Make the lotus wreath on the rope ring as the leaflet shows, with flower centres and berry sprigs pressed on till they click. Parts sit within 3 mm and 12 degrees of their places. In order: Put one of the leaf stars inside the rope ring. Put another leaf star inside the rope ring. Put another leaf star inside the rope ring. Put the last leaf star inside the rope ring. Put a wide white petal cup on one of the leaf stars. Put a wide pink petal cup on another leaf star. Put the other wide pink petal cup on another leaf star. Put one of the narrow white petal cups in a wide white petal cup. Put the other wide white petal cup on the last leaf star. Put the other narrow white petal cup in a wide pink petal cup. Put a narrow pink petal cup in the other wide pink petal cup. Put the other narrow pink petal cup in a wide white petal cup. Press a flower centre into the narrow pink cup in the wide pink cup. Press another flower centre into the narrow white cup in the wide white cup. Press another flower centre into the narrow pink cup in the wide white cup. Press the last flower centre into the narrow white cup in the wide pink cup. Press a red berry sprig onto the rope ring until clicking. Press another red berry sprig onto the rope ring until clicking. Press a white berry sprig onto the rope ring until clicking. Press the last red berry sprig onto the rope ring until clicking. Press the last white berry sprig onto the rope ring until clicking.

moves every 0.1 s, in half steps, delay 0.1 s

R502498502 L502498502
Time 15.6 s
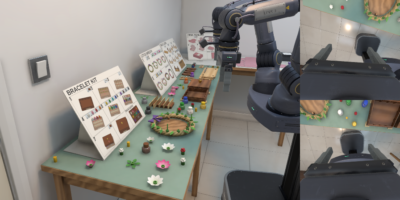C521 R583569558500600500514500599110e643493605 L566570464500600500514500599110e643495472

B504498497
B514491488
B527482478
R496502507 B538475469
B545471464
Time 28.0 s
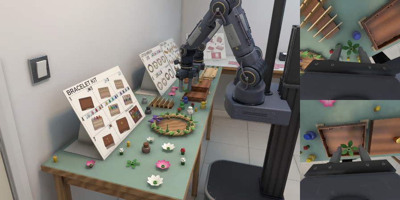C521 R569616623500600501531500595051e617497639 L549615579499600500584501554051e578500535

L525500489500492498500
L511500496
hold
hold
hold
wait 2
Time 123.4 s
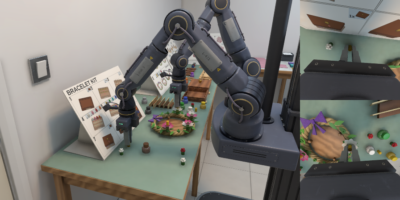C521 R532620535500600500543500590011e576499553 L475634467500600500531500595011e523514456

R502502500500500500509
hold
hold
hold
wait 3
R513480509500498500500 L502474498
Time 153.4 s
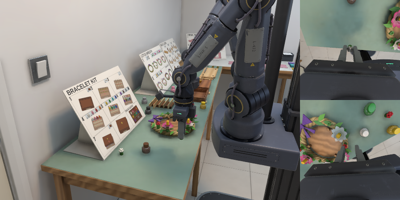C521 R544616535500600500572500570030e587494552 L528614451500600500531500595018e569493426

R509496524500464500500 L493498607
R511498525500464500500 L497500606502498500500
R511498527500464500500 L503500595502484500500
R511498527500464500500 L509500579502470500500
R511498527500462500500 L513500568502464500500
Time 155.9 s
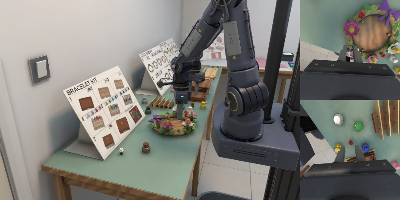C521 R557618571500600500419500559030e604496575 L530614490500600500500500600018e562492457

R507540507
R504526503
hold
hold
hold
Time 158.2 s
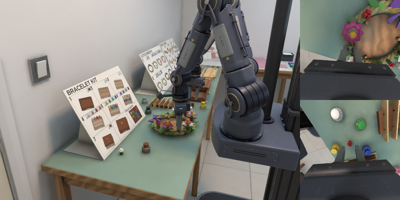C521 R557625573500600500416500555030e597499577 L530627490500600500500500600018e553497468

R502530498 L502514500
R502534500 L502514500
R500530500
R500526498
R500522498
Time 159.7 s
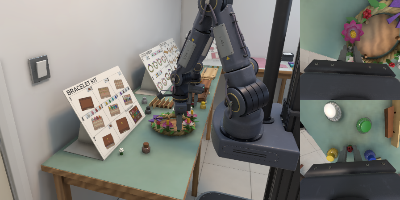C521 R557635573500600500416500554018e586503579 L530627490500600499500501600018e554497468

hold
hold
L502502498
L502504498502500500510
L500502500502500500509
L500500500
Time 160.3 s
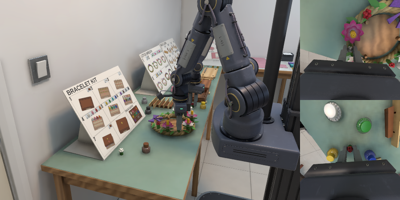C521 R557635573500600500416500554018e585503579 L530628490500600500500500600021e553497468

hold
hold
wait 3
R500470498 L499472496
R501440496 L492444490
R503414486 L466438475
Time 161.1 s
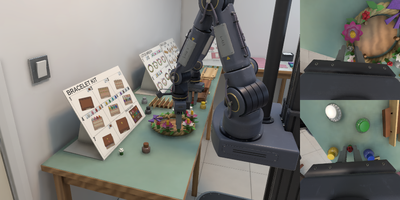C521 R557628573500600500416500554018e593500578 L528622489500600500501500600027e557495462

R498410471 L439450459500502500500
R490430439 L417470445
R487462410500498498500 L410490439
R484484395 L408500439498502502500
R486496389500498500500 L408500441
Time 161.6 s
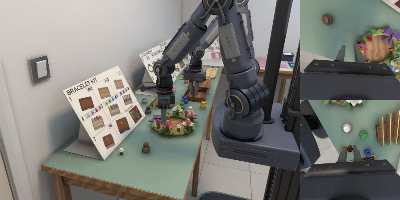C521 R554613555500600501416500554018e603495572 L507615475500600500502500600027e551495452

R486500387 L410500441500502500500
R486500387498498502500 L412500442500504500500
R486500387498496500500 L410500439
R485502391 L412500442500502502500
R486502389498498500500 L415514444
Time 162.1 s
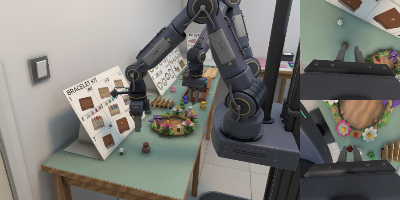C521 R550613528500600501414500552018e590495564 L484615461501600500504500600027e540501449

R486502395498498502500 L428532453
R490504418 L455542471500502502500
R495506442 L482542488
R500504471 L498526500500500502500
R500500492500498500500
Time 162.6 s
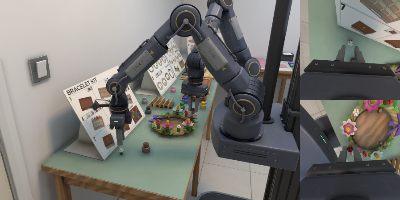C521 R547614505500600500414500551018e578498549 L470625452500600500506500600027e526511448

hold
R502500502500500500500
hold
L502498500
R504500503
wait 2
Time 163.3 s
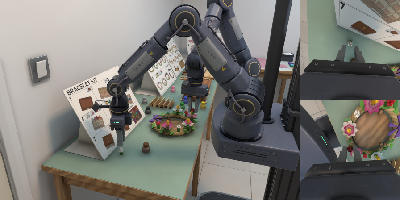C521 R547615506500600500414500550018e577498549 L470625452500600500505500600027e526511448

R502498502
hold
hold
R504524501
R504546501
R502546500
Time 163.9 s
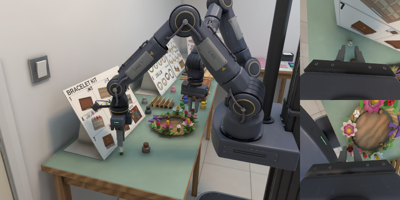C521 R547617506500600500414500550018e576499548 L470625452500600500505500600027e526511448

R502534500
R504522501
R504516501
R502514500
R502512500
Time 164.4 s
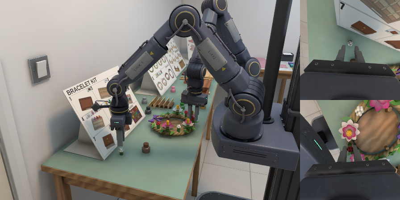C521 R547626506500600500414500550018e570502543 L470625452500600500505500600027e526511448

hold
hold
hold
R502508500 L502514500
R502514500 L500530502
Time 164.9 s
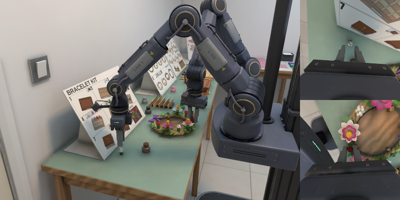C521 R547627506500600500414500550018e569503542 L470625452500600500505500600027e525511448

R502514502 L500534502
L500530500
L502526500
L502522500
L502512500
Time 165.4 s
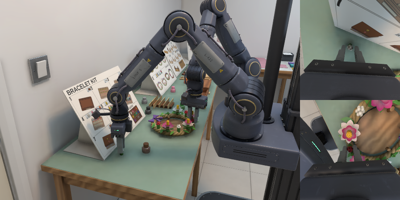C521 R547628506500600500414500550018e568503542 L470634453500600500505500600027e521516449

hold
hold
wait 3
L500498502
hold
hold
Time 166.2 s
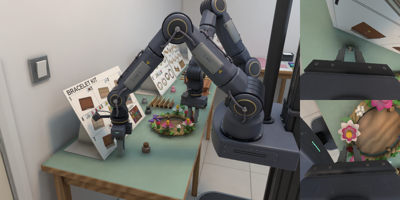C521 R547628506500600500414500550018e568503542 L470635453500600500505500600027e521516449

hold
R502504502 L502498500500500500473
R502496502
R502494502
hold
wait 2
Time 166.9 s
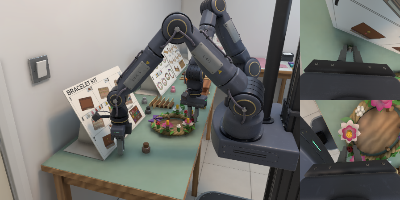C521 R547627506500600500414500550018e569503542 L470635453500600500505500600018e521516449

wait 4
L504500501
hold
hold
R504502501
R504504501500500500510
R502502500500500500509
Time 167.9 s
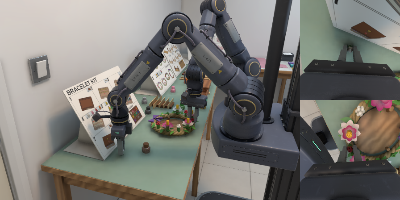C521 R547628506500600500414500550018e569503542 L470635453500600500505500600018e521516449

hold
hold
hold
hold
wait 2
R503472505 L502472500
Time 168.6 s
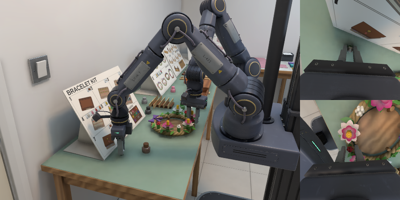C521 R547628506500600500414500550027e568503542 L470635453500600500505500600018e521516449

R507444514500500500537 L502444502
R518438542 L506418509e540460502
R526450575 L513410519e550456506
R532472594 L529428547
R534490603 L545456572
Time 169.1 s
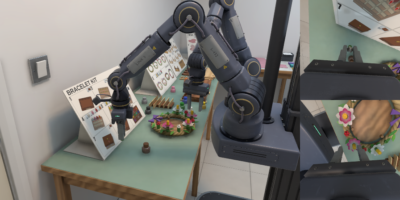C521 R552615520500600500414500550058e585496558 L473616458499600500505500600018e532506450

R536500607 L553480584500498500500
R536500607 L554492588
R536500605 L555498591
R536498605 L555500593500498498500
R534498603 L555500591
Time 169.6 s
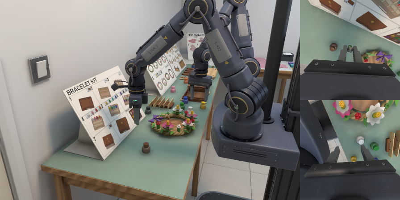C521 R562615549500600499414501550064e605495571 L487613482500600500504500600018e541501459

R533500598 L556500589
R527500579502500500500 L554498586
R519498557 L554498588500498500500
R508498530 L553498590
R502498509 L554500588
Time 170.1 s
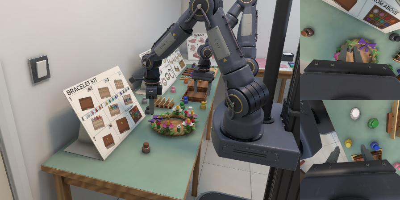C521 R568615567500600500414500550064e616494572 L501613504500600499502501600018e546501469

L554500588502498500500
L554498588
L554498588
L551500582
L540504563500498500500
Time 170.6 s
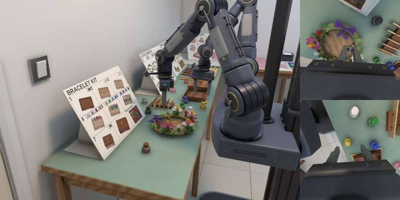C521 R568615568500600500414500550064e616494572 L517614530500600500501500600018e555503485

L528506544
L514504521
L505500505
hold
hold
